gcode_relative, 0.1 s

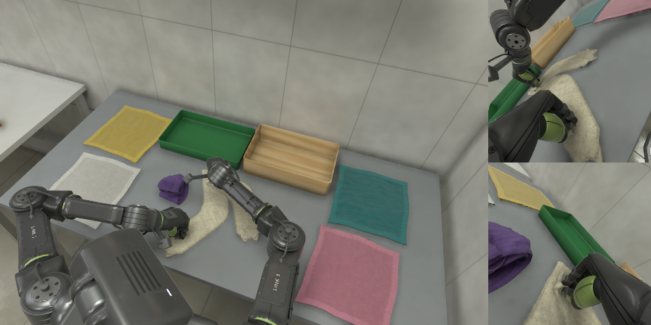R 638 105 24, 15 9 -98, 87 46 18, 0, tips 15 36 123, 22 49 125, 2 47 125, -13 47 122, -28 49 109. L 379 115 25, -1 0 -100, -89 46 1, 0, tips 14 -43 123, 22 -51 126, 3 -50 125, -12 -51 122, -28 -53 109. Base. Camera -68 -221 972, 64 19 -74, 31 -95 3

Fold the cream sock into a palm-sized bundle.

T1 G91 G1 X3.1 Y1.8 Z0.2 A0.0 B-0.5 C0.0 S0.0
